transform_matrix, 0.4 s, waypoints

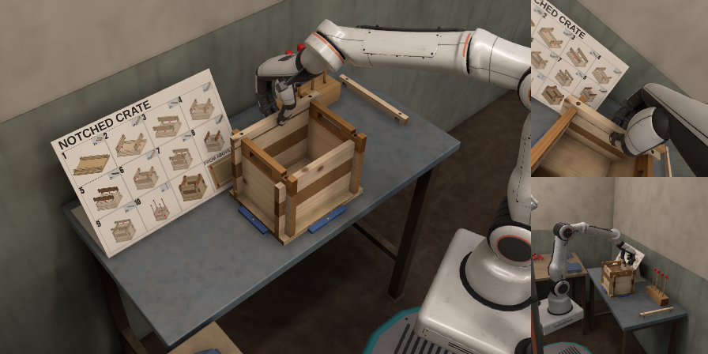R 657 -35 1013, 1 -1 -100, 94 -35 2, 10, tips 22 49 176, 34 80 178, 9 81 177, -15 60 80, -32 60 73. Base. Camera 133 920 1925, 35 -60 -72, -87 -50 0
matrix: 0.353 0.936 0.011 0.657 0.936 -0.353 -0.013 -0.035 -0.008 0.015 -1.000 1.013; gripper: 0.010; thumb: 0.022 0.049 0.176; index: 0.034 0.080 0.178; middle: 0.009 0.081 0.177; ring: -0.015 0.060 0.080; little: -0.032 0.060 0.073
base: 0.000 0.000 0.000

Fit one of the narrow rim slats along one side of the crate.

matrix: 0.353 0.936 0.011 0.657 0.936 -0.353 -0.013 -0.035 -0.008 0.015 -1.000 1.005; gripper: 0.000; thumb: 0.023 0.056 0.174; index: 0.033 0.077 0.177; middle: 0.009 0.078 0.176; ring: -0.015 0.060 0.079; little: -0.031 0.060 0.073
